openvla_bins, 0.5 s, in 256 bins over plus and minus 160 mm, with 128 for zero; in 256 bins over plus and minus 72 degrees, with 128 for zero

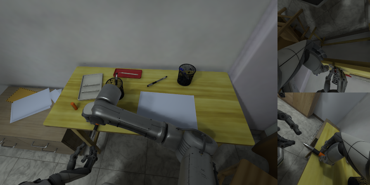R -207 144 684, 6 62 78, -98 -11 16, 9, tips 16 33 135, 25 59 135, 5 59 134, -12 69 132. L -227 244 616, 20 -77 60, -67 -56 -49, 27, tips 15 -29 134, 26 -72 135, 7 -72 135, -11 -43 71. Base. Camera 627, -6 -62 -78

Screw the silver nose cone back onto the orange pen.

129 130 130 128 128 128 0 126 130 127 129 131 131 128 131 130 128 120 128 130 128 127 122 154 108 68 128 128 128 128 128 128 128 128 128 128 128 128 128 128 128
